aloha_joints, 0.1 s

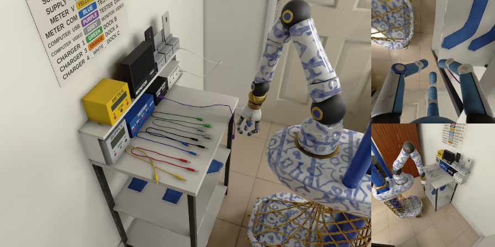R joints 40 35 12 139 23 2 -30, 350 -122 763, 13 8 -99, 91 -40 9, 25, tips 0 -21 146, 17 10 146, -18 10 147. Torso joints 513. Base. Camera 180 912 1749, 31 -67 -67, -92 -38 -4
[0.706, 0.619, 0.214, 2.427, 0.402, 0.033, -0.531, 0.18, 0.000, -0.021, 0.146, 0.017, 0.010, 0.146, -0.018, 0.010, 0.147, 0.513, 0.000, 0.000, 0.000]

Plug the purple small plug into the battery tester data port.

[0.582, 0.695, 0.208, 2.449, 0.573, -0.216, -0.348, 0.18, 0.000, -0.021, 0.146, 0.018, 0.010, 0.146, -0.018, 0.010, 0.147, 0.513, 0.000, 0.000, 0.000]
